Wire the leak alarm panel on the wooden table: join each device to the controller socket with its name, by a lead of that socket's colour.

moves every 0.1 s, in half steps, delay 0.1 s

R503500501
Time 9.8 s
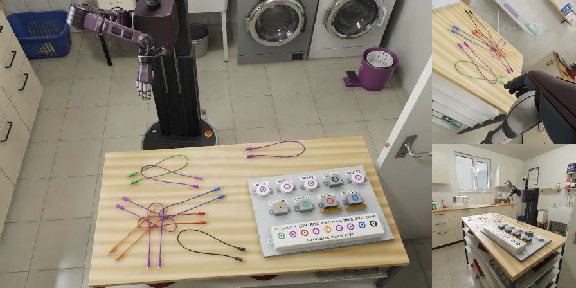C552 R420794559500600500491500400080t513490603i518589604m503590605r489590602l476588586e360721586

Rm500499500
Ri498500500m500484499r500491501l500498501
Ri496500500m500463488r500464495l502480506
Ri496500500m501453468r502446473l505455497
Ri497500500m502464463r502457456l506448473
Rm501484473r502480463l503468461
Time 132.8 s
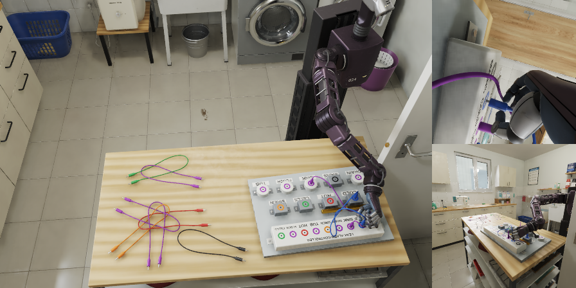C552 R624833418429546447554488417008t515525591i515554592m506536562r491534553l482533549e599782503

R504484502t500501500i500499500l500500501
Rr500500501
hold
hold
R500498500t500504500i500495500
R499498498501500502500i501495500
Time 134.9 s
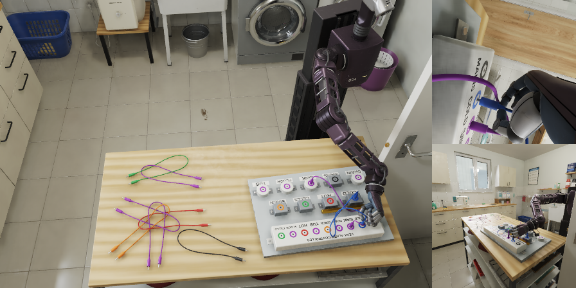C552 R624831417429546447554489417000t514528590i517541591m506536558r492534552l483533548e599781502

Ri502490493m500500497r500500498l500500498
Rt502512495r500500498
Rt501512494i502489492m500500497r500500498l500500498
Rt502512494r500500498
R502498503
R502502503t501510496i502490494m500501499r500501498l500501499
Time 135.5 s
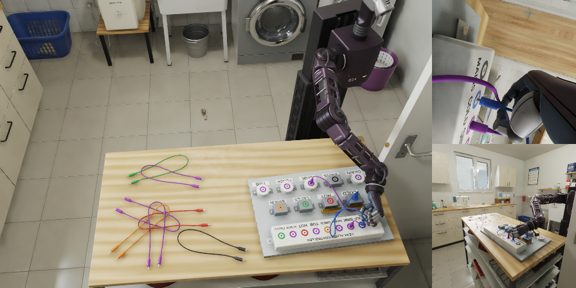C552 R624831417429546447554489417000t514529590i517541591m506536554r492534549l482533544e599781502

R502506503t501509496i502492495
R501510502
R501512502t502511495i502490493r499501499l500501499
R501514502t502511495i502489492m500501500e504506500
R502516503t503513493i503487490r500501500e507502500
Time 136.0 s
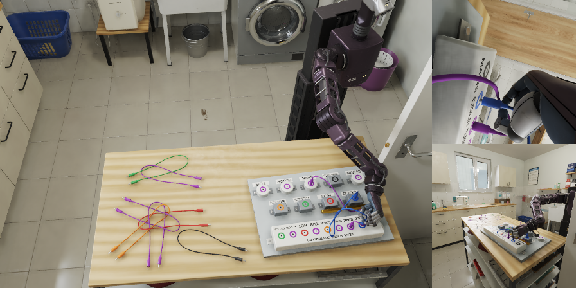C552 R624832417429546447554488417000t514531589i516540591m506537553r492535547l482534543e600782502

Rt503515492i503486489r500501500l500501500
Rt504516490i504484486
Rt504517489
Ri504483485
hold
R502510503t504516490i504485487
R502502503t502508495i501495494m500499504r500500502l500500501
R502498503t501497499i499508499m500499507r500497505l500499503
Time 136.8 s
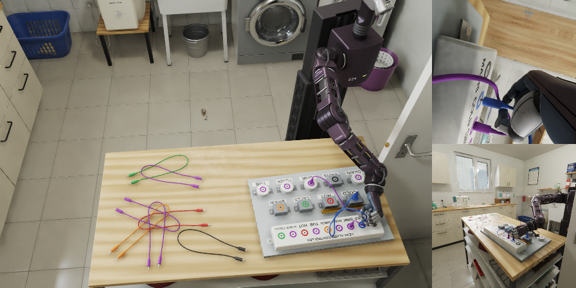C552 R624832418429546447554488417000t513532590i516540591m506538553r492536547l481535543e600782502

R504498502t501492501i498514500m499500507r500498507l501497505
R505496504t501491502i497514501m499500506r500499506l501498505
R505494504498500501500t501492502i498510501m499500507l501499504
R503492505t500497501m500500503r500500502l500500501
R503492505t500500499m500500502l500500501
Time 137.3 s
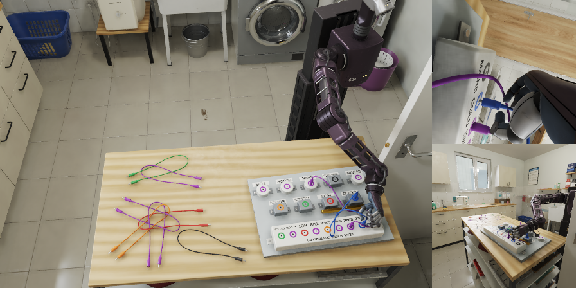C552 R624831418429546447554488417010t515523591i514556591m505537562r492534555l482533549e600781502

R503492505t500502499l500500501
Ri500499500
Ri500498500m500500499
Ri500497500
R501500502
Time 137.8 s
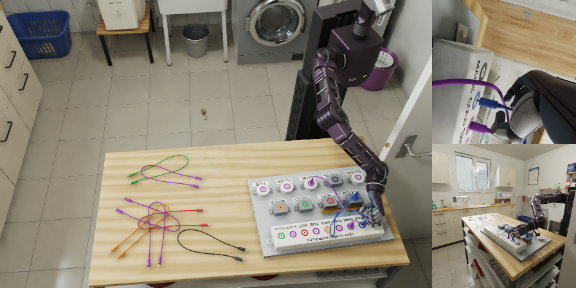C552 R625830418429546447555488417009t515525590i514556592m505537563r492534555l482533550e600780502

hold
hold
R504498500t500503500i501495500
R506500499
R506500499i501495500
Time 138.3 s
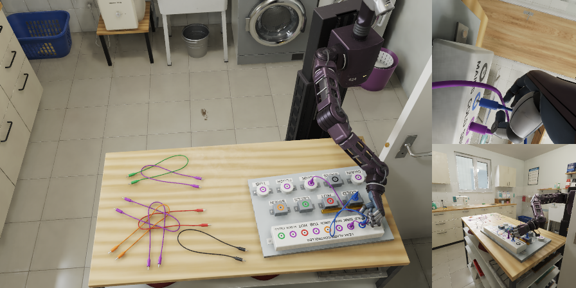C552 R625831418429546447554488417005t515526590i515552592m505537562r492534555l482533550e600780502

Rt500502500i500495500
Rt500497500i500495500
Ri500495500
Ri501494499
Ri501495499
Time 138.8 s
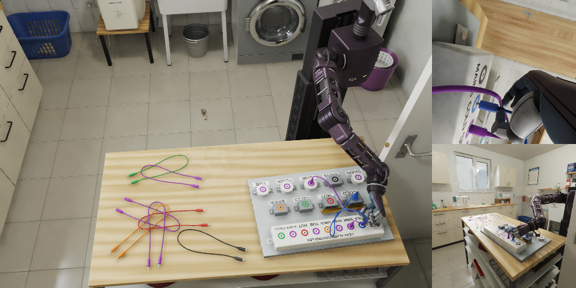C552 R625831417429546447554488417004t514525590i515546592m505537562r492534555l482533550e601781502

Ri501495498
Ri501495498
Rt500502499i500498498
Rt501509497i502493495m500500499r500500498l500500499
Rt502515493i503487490m500500497l501500498
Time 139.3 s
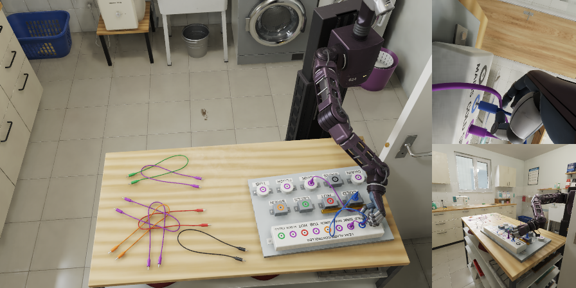C552 R625831417429546447554488417003t514524590i516543592m505537562r492534555l482533550e601781502

Rt502519490i504483487r500500497
Rt503519489i504483487m500500497l501500498
Rt503520489m500500497r500500498l500500498
Rt503517491i503486490r500500498
Rt503518490i503486489m500500497r500500498l500500498
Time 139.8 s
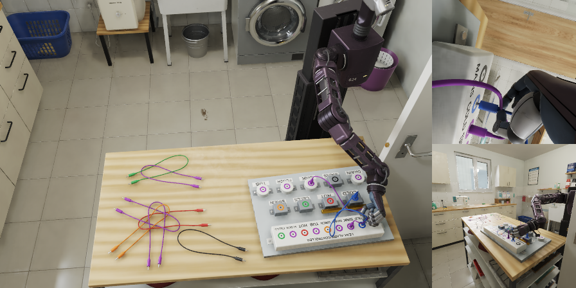C552 R625831417429546447554488417000t513527591i517540590m505537558r492534552l482533547e601781502

Rt503518490i503485489r500500498
hold
Rt503515492i502490492
Rt502507496i500501497m500500502r500500503l500500501
Rt501499499i498512500m500500507l500501503
Rt501497500i498513501
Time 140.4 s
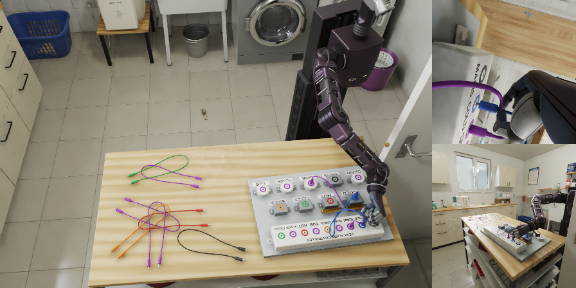C552 R625831417429546447554488417000t513527591i516541590m505537556r492533550l482533546e601781502

R501496502t501497500i498511501r500500502l500500503
Ri499506501r500500502
Ri500501500
Ri500499500r500500501
Rr500500501l500500501
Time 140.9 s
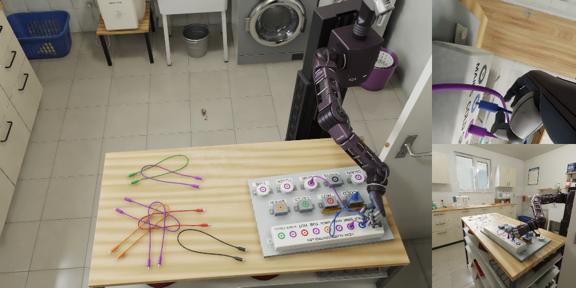C552 R625831417429546447554488417009t515524590i515555591m505537562r492533555l482533550e601781502

hold
Rt500501500
R498498504
R496500505
hold
R499498506
R500498504
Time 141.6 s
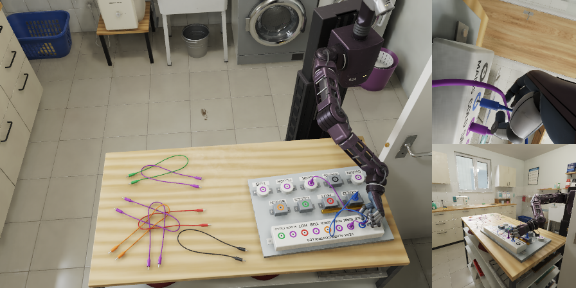C552 R625831418429546447554488417008t515525590i515555591m505537562r492533555l482533550e600781502

hold
hold
R504498500t500504500i501495500
R505498497
Ri501495500
Rt500497500i500495500
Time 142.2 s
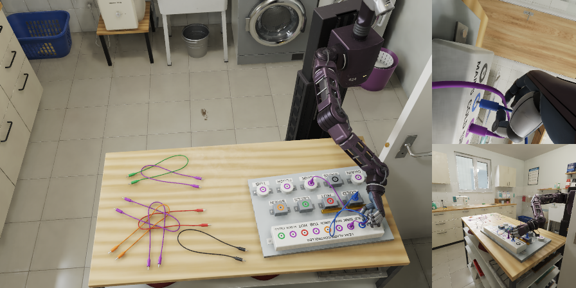C552 R625831417429546447554488417003t514527590i515551592m505537562r492533555l482533550e601781502

Ri500495500
Ri500495500
Ri501495500
Ri501495499
Ri501495499
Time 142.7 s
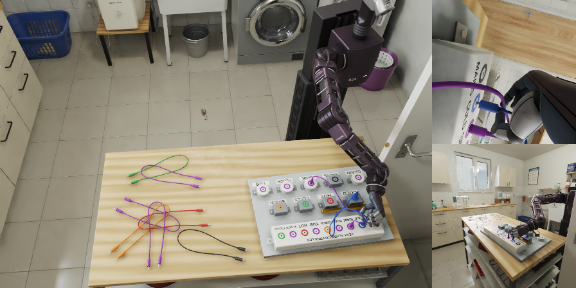C552 R625831417429546447554488417004t514524591i516545592m505537562r492533555l482533550e601781502

Ri500495498
Rt500503499i500498498
Rt501510496i502493495m500500499r500501498l501500498
Rt502516492i503487490m500500497r500500497
Rt503519489i504484487l501500498
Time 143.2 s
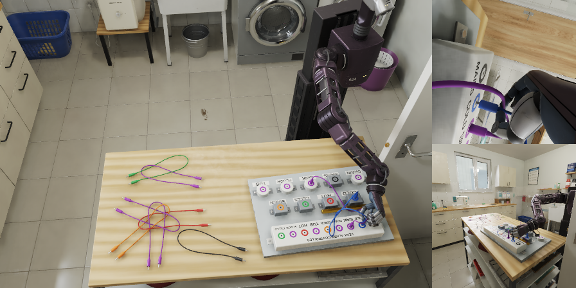C552 R625831417429546447554488417001t514526590i516542591m505537562r492534554l482533549e601781502

Rt502517491i503485489m500500497r500500498l500500498
Ri503486491m500500497r500500498l500500498
Rt502517492i503486491r500500498l500500498
Rt502518491i503485489m500500497r500500498l500500498
Rt503519490r500500498
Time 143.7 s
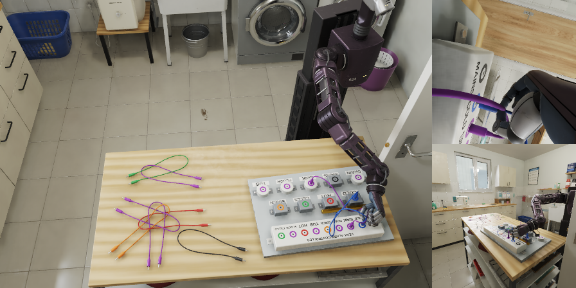C552 R625831417429546447554488417000t514527591i517540591m505537557r492533551l482533546e601781502

Ri504484487m500500498r500500498l500501498
Rt503520489m500500498r500501498
R500504504m500500498l500501498
R499510506m500501498
R498516504r499501499l500501499
R498520504
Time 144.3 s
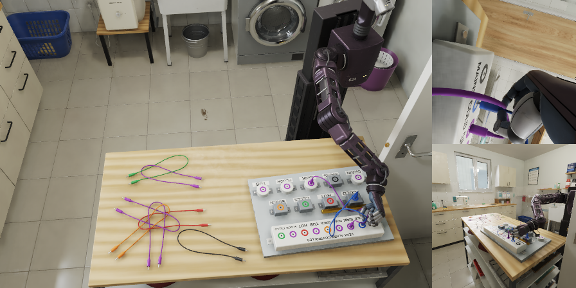C552 R625831417429545447554488417000t513528590i516540591m505537553r492534548l482534543e601781502

hold
Ri504483486r500501499
hold
hold
R499504503t504518490i504486488m500500501r500501500
R499498503t502509496i501497496m500499504r500500503l500500502
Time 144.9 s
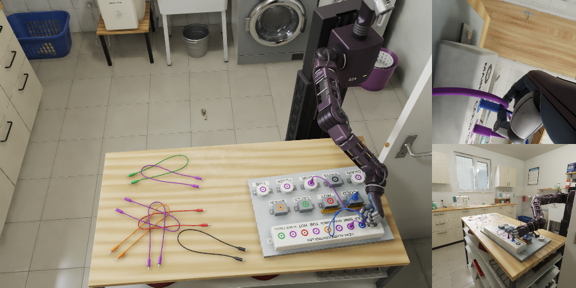C552 R625832417429545447554488417000t513528590i516541591m505538553r492536547l482535543e601782502

R501496502t501498500i498511500m500499507r500498507l501497504
R502496503t501494500i498516501m500499507r500499505l500498504
R509494506t501493500i498516501m500500506l500499505
R515494512i499508501m500500502r500500502l500500503
R526490519t500498500m500500502
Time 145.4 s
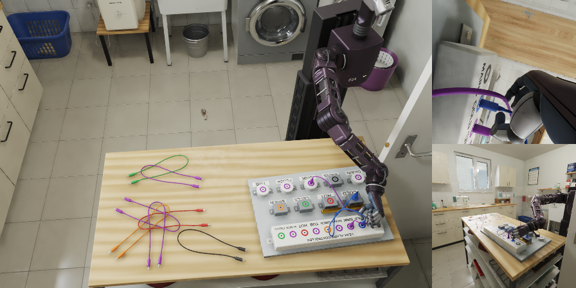C552 R625832418429546447554488417012t514522590i515557591m506537561r492535553l482533548e600782502

R535484526
R540476527t500501500i500499500r500500501l501500501e513480499
R540464527r500500501
R532448522
R522434517
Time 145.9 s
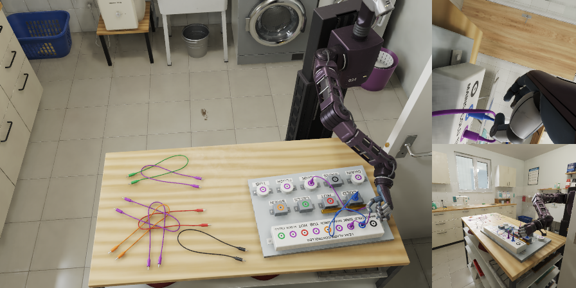C552 R634826423429545447555488417012t514522590i514557591m506537563r492534555l482533550e603778502

R512424512
R507422507e491452505
R502436503
R502456503500500500500
R501478502
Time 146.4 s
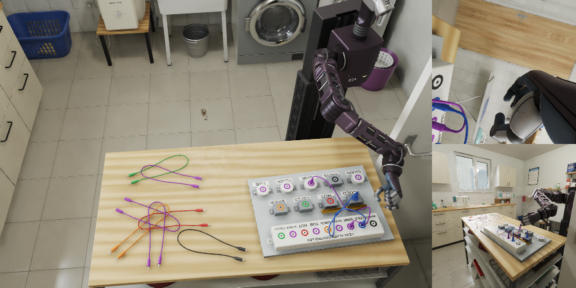C552 R636810425429546447555488417012t514522590i514557591m506537563r492534555l483533550e602768503

hold
hold
R502498503
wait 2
R502478503
R501456502
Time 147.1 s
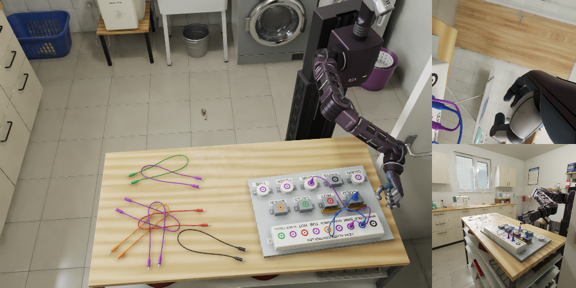C552 R636808425429546447555488417012t514522590i514557591m506537563r492534555l483533550e601767503

R501442502
R500444504
R500462504
hold
hold
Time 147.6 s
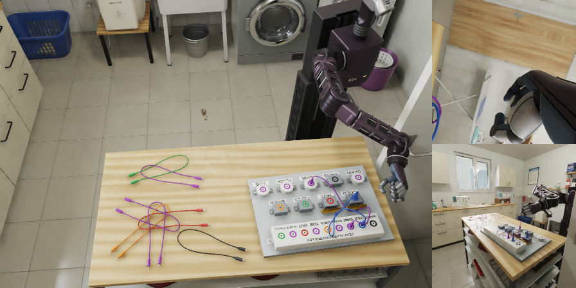C552 R636797425429546447555488417012t514522590i514557591m506537563r492534555l483533550e600762504

hold
B499498502
B495491507
B490482514
B485472521
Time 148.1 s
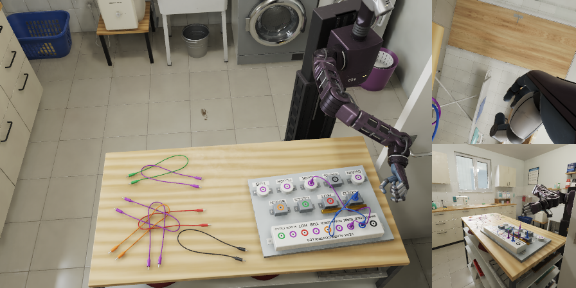C552 R637797425429546446556488418012t514522590i514557591m506537563r492534555l483533550e599762504

B480463528
B476456534
B473449539
B472445541
B470442544
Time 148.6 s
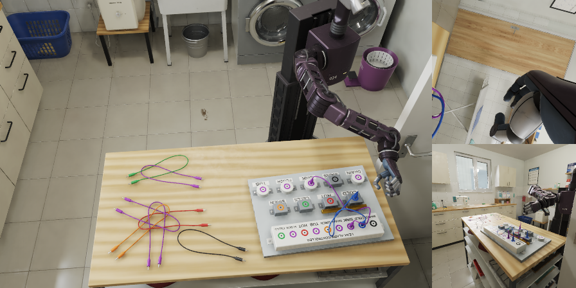C552 R632797430437546438565488425012t514522590i514557591m506537563r492534555l483533550e587762504

B469440546
B470441545
R504498502 B470442544
B472446542
B475451538
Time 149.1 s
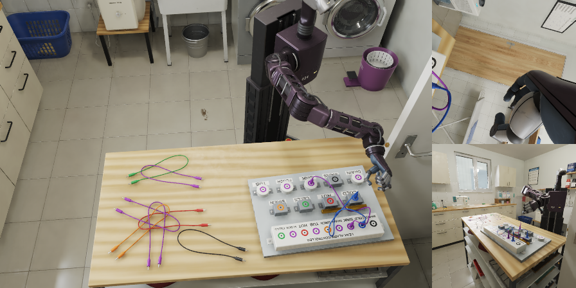C552 R627797434448546428577488437012t514522590i514557591m506537563r492534555l483533550e571762500

B478457533
B481465527
B485473520
B491483513
B496493506
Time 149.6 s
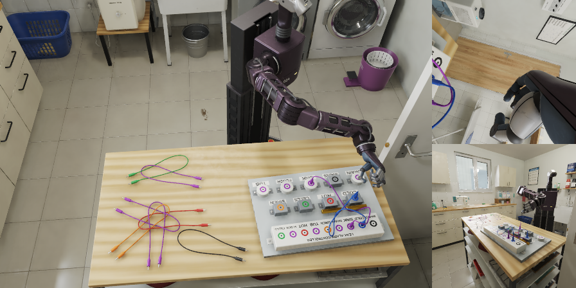C552 R623797437456546423583488445012t514522590i514557591m506537563r492534555l483533550e560762496

hold
hold
hold
hold
hold
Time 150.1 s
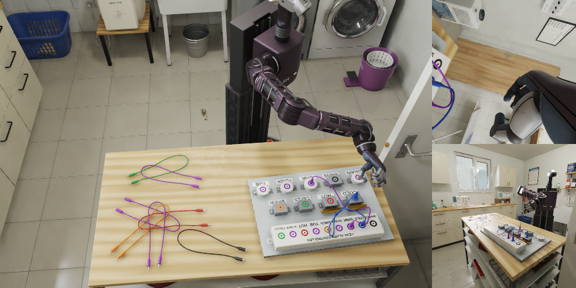C552 R624797437456546423583488446012t514522590i514557591m506537563r492534555l483533550e559762495

hold
hold
hold
R496500500503502498500
R483508496509506492500
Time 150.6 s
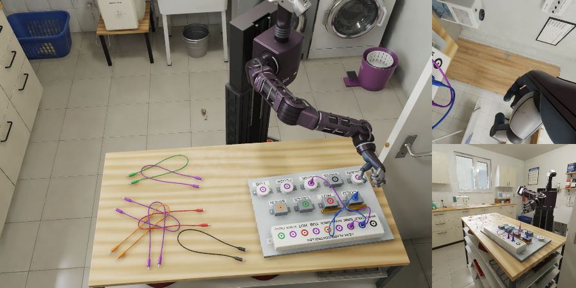C552 R624797437456546423583488446012t514522590i514557591m506537563r492534555l483533550e559762495

R466518490521512485500e468518487
R446526481532518476500e450534479
R427528472540524466500e432542476
R407526468544530461500e416546479
R390518466546532456500e402546482
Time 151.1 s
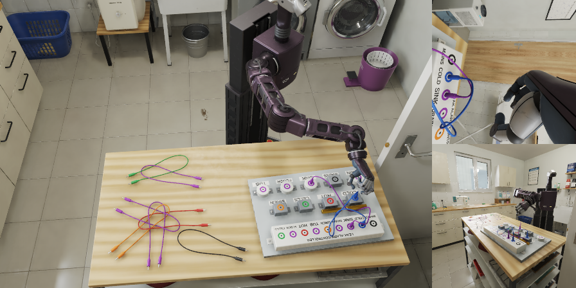C552 R612803433458571443572488432012t514522590i514557591m506537563r492534555l483533550e550767492

R376508463543534452500e395542489
R369498463539534453500e393538498
R367488467533534454500e399536503
R374478474524530459500e406524511
R390474481517526466500e421516513
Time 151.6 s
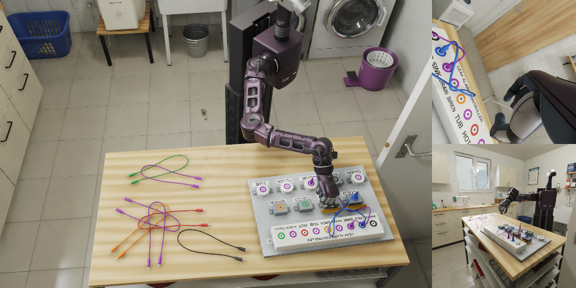C552 R582805425482596481545491411012t514522590i514557591m506537563r492534555l483533550e525777490

R416472488511518477500e442508512
R447480495507512484500
R477490500
hold
hold
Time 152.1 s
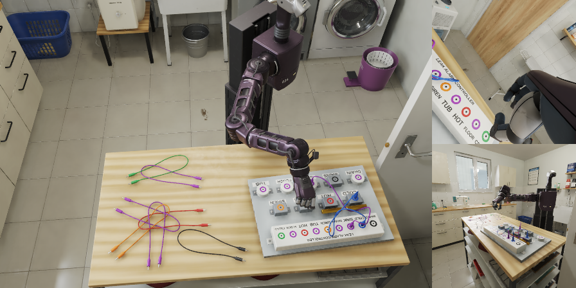C552 R566801423496599489533491406012t514522590i514557591m506537563r492534555l483533550e512779493

R501498502
R497500499502502499500
R483502492503506493500
R460506480505514485500
R429508468507524477500
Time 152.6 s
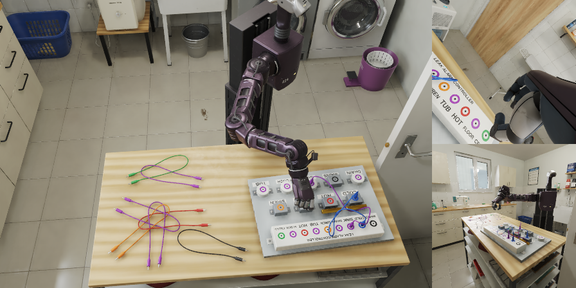C552 R565801421498600491530492405012t514522590i514557591m506537563r492534555l483533550e512779493

R401512457509534469500
R377514456509540464500
R357514459508546463500
R347512465506546464500
R348510474504544465500
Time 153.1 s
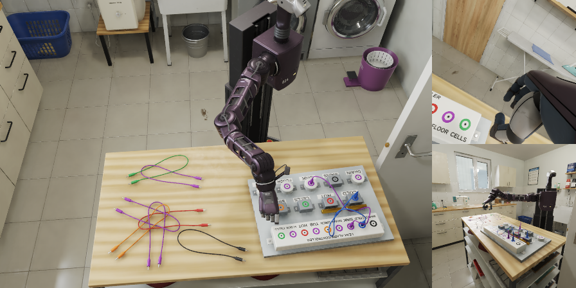C552 R537805411524597495497495400012t514522590i514557591m506537563r492534555l483533550e502781496

R363506483501540471500
R387504492500534477500
R419500498499524484500
R453500500499514491500
Re523550491
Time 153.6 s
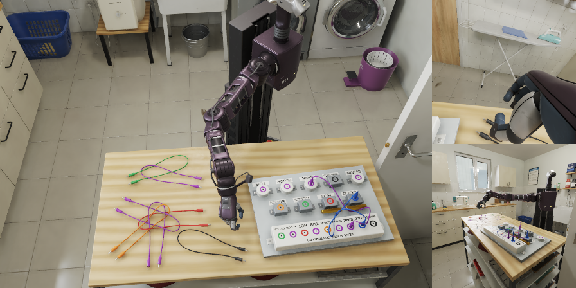C552 R509806407541590487469500405012t514522590i514557591m506537563r492534555l483533550e492781502

hold
hold
hold
R490504504
R491510501
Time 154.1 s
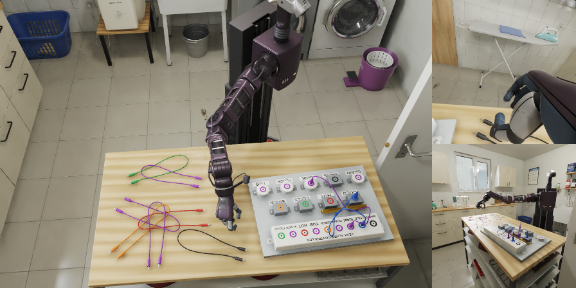C552 R508807407542590486467500405012t514522590i514557591m506537563r492534555l483533550e495787501

R488528500
R490546499
R488566500
R491584501500502500500
R494596501
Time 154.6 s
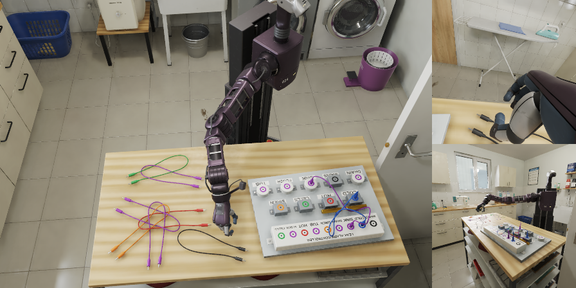C552 R505817406542590486467500405012t514522590i514557591m506537563r492534555l483533550e494789502

R499602503
R501598502
R502590503
R502574503
R502558503
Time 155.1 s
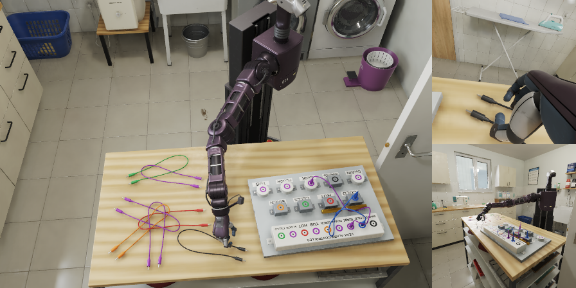C552 R504841406542590486467500406012t514522590i514557591m506537563r492534555l483533550e496799502

R502538503
R502522503
hold
hold
hold
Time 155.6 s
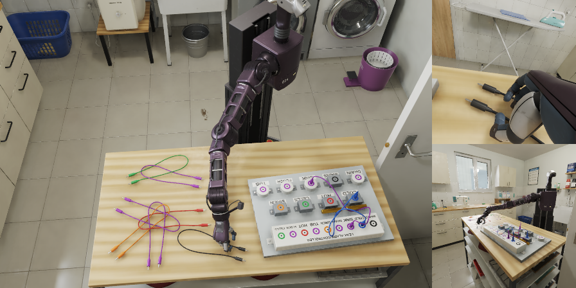C552 R504849406542590486467500406012t514522590i514557591m506537563r492534555l483533550e499803502

R502498503500502500500
hold
R510500501500500500500t500503499i500497499m500500499l500500499
R520502497498498501500t500501500i500499500m499500500l499500500
R532506495498496501500t500504499i500496499m500500499l500500499
R537508491t500499501i500500501m500500501l500500501
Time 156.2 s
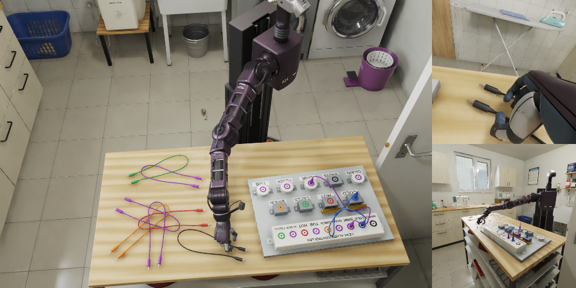C552 R506849406542590485466500406009t514524590i515555591m505537562r492534555l482533550e500803501

R534512493500498500500t500503499i500496499m500500499l501500499
R522516498500498500500t500499501i500501501m500500501l500500501
R510518501i500501500
R504516502
R501514502e532490487
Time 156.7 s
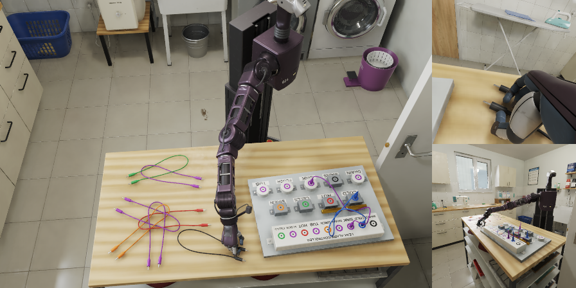C552 R512853404542590486468500405008t514525590i515554592m505536562r492534555l482533550e507804499

R500510500
R504506502l500500499
hold
hold
hold
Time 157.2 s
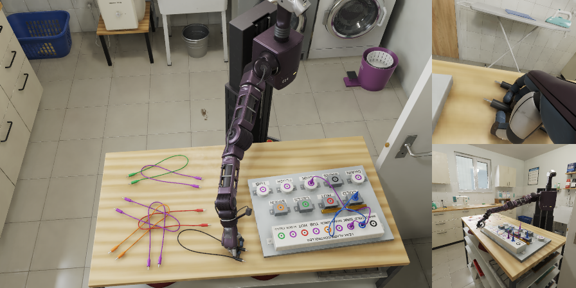C552 R512855403542590486468500405008t515524590i515555591m505537563r492534555l482533550e513801496

hold
R502500503t500504501i501496501
R499500503
Ri500495500
Ri500495500
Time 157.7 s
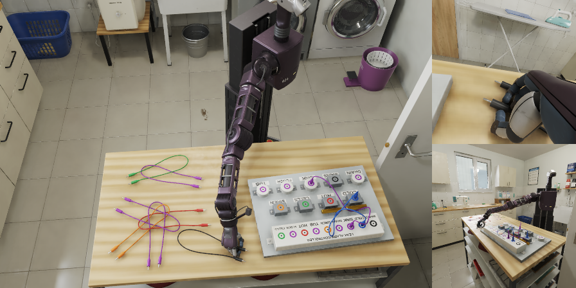C552 R512855403542590486469500405005t515527591i515552592m505537563r492534555l482533550e513801496

Rt499502500i500495500
Rt499499499i500498499
Rt500504497i501495497m500500498r500500499l501500499
R500496504t500510494i502490493m500500497r500500498l501500498
R500484504t501515492i503487491
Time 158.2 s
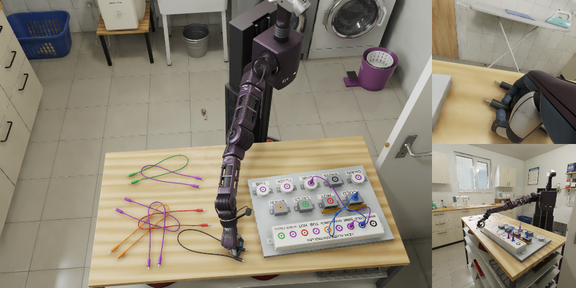C552 R512855403542590486468500405002t515527590i515548591m505537562r492534555l482533550e514801495

R500466504498498504500t501512494i502489493m500500497r500500498l501500498
R504450507494494506500t501509497i501492497m500500497r500500498l501500498
R508434509492488510500t501507498i501493498r500500498
R515420512490484513500m500500497r500500498l500500498
R519414516487480517500t502509495i502491495r500500498l500500498
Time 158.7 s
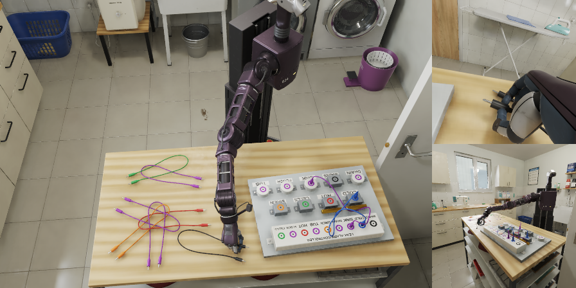C552 R512847403539591485472496404001t514528590i515547591m505537558r492534552l483533547e504803500

R527414521485478521500t502511494i502490494m500500497r500500498
R534414524483476522500t502513493i501488493r500500498l500501498e449456517
R540414527483476522500t502514492i502487492m500500498r500501498
R541416529485476521500t503516491i503486491m500501498
R539420530485476521500l500501499
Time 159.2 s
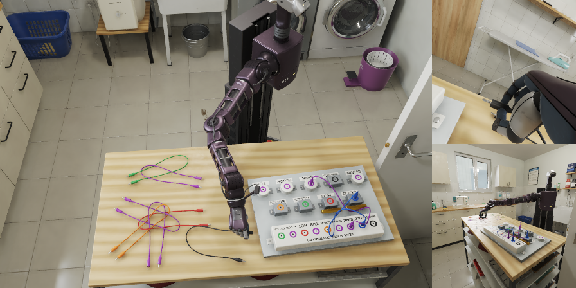C552 R518826407525594479492480402001t515528590i517547591m505537554r492534549l482534544e490794505

R536426527485478518500t503517491i503485491r499501499
R531438523487480517500t502515492i503487492
R525450518490484513500t501513493i502488493
R519466512494488509500t501508496i502493496r500501499
R510480508496494505500t501508497
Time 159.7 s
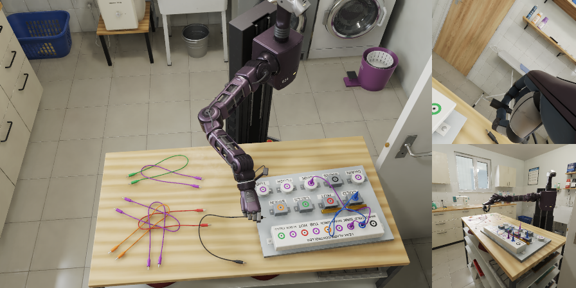C552 R526810413514595471513469406001t515529590i516547591m505538553r491535547l482535543e486785507

R505490504
hold
hold
hold
hold
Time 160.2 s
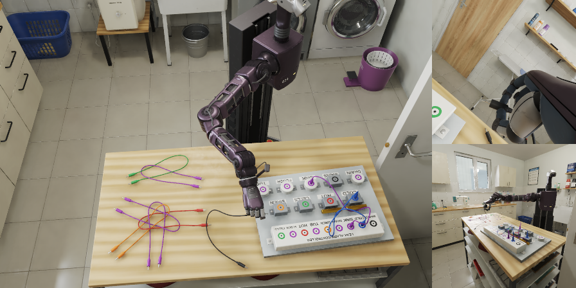C552 R527807413513595470516468407001t515528591i518547592m505538553r491536547l482535543e486784507

hold
hold
B493501500
B479502500
B463503500
